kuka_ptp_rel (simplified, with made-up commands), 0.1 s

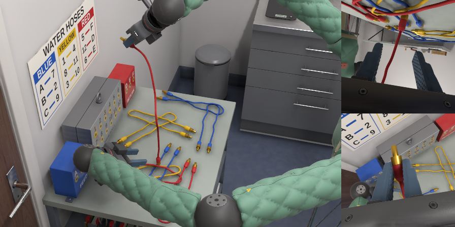R joints 126 8 -101 80 83 -93 91, 864 120 513, 62 -28 -73, -41 -91 0, 15. L joints 90 38 -103 71 -26 94 -110, 835 187 103, -61 -64 -46, 70 -71 6, 46. Torso joints 624. Base. Camera 501 1300 1238, 15 -76 -63, -98 -20 1

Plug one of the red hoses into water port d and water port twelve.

R: GRIP(0.0)
L: PTP_REL {A1 -1.19, A2 0.14, A3 0.46, A4 1.22, A5 -0.09, A6 -1.79, A7 -0.59}
L: GRIP(39.8)
